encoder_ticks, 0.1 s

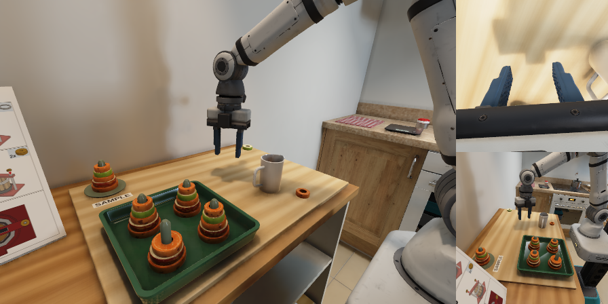R joints -13 20 103 0 57 73, 547 112 95, -1 0 -100, -87 -50 1, 50. Torso joints 457. Base. Camera 120 501 306, 69 -63 -34, -66 -75 4
1902,2274,3225,2052,2699,2877,50,457,0,0,2048

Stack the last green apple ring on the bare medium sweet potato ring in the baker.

1965,2307,3191,2047,2698,2817,50,457,0,0,2048
